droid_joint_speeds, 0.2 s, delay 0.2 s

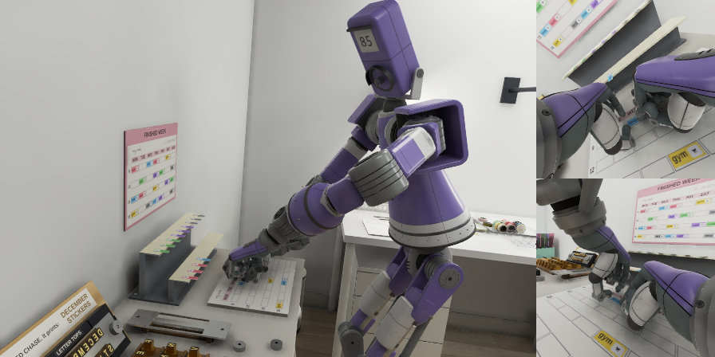R joints 54 9 -82 76 -46 -35 122, 488 181 18, 35 61 -71, 86 8 50, 0, tips 21 44 80, 17 48 125, 6 43 74, -10 40 66. L joints 93 54 -113 104 18 -41 82, 499 215 18, 6 3 -100, -98 18 -5, 10, tips 18 -29 106, 18 -65 108, 7 -44 74, -10 -40 66. Torso joints 476. Base. Camera 520 1203 519, -7 -98 -21, -100 6 8

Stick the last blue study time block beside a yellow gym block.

[-0.02, 0.00, 0.00, -0.04, -0.02, 0.03, 0.03, 1.00, 0.000, 0.000, 0.000, 0.000, 0.000, 0.000, 0.000, 0.000, 0.000, 0.000, 0.000, 0.000, -0.02, -0.42, 0.35, -0.14, 0.46, -1.25, 0.84, 0.89, 0.000, 0.000, 0.000, 0.000, 0.000, 0.000, 0.000, 0.000, 0.000, 0.000, 0.000, 0.000, 0.008, 0.000, 0.000, 0.00]
